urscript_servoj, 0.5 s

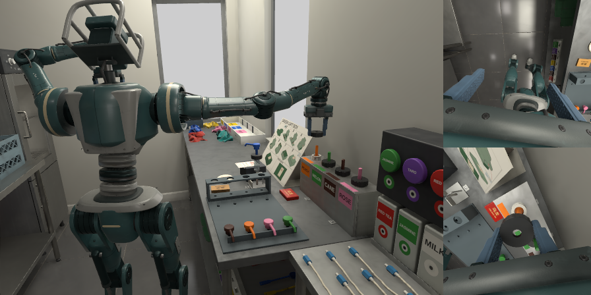R joints 65 81 -37 34 65 -103 -51, 277 -774 286, 0 2 -100, -1 -100 -2, 51. L joints 142 41 -102 112 134 -97 70, 322 144 487, 0 0 -100, 0 -100 0, 110. Torso joints 475. Base. Camera -968 -473 595, 96 9 -28, 8 -100 -5
servoj([1.1344, 1.4220, -0.6506, 0.5924, 1.1348, -1.7938, -0.8988]) # right
rq_move(136) # right
servoj([2.4800, 0.7102, -1.7795, 1.9470, 2.3471, -1.7010, 1.2151]) # left
rq_move(0) # left
set_torso([0.475])
set_base([0.000, 0.000, 0.0000])

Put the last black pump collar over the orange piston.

servoj([1.0380, 1.4296, -0.6527, 0.5930, 1.2093, -1.7314, -0.8898]) # right
rq_move(141) # right
servoj([2.4797, 0.7092, -1.7795, 1.9463, 2.3473, -1.7010, 1.2152]) # left
